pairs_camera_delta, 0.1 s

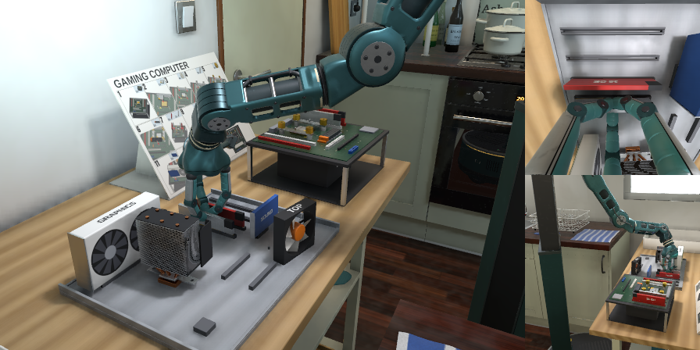R -111 72 921, 0 91 41, 49 36 -80, 1, tips 0 -5 151, 6 3 152, -12 7 151. Base. Camera 488, 0 -91 -41

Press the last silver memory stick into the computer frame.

position x=+2 y=-21 z=-6 grip=+40 thumb thumb_x=+0 thumb_y=+28 thumb_z=-22 index index_x=-35 index_y=-21 index_z=-37 middle middle_x=+37 middle_y=-21 middle_z=-33 | base forward=+0 left=+0 turn_left=+0.0
